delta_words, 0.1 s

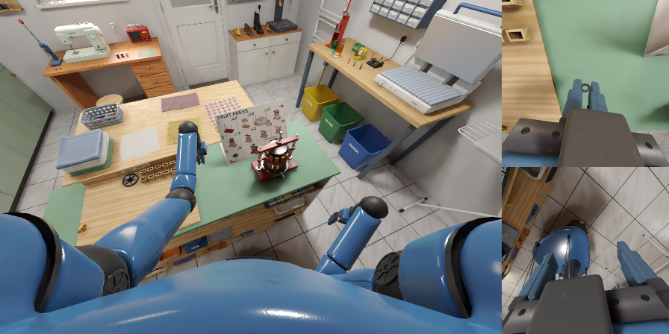R 402 754 195, 0 100 0, 94 0 -35, 94. L -266 726 524, 0 100 -2, 99 0 14, 14. Base. Camera 1704, 0 83 56, 100 0 0

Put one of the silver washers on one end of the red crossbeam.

R right 0 L right 53 up 27 away 5 cw 5 close 14 B500500500
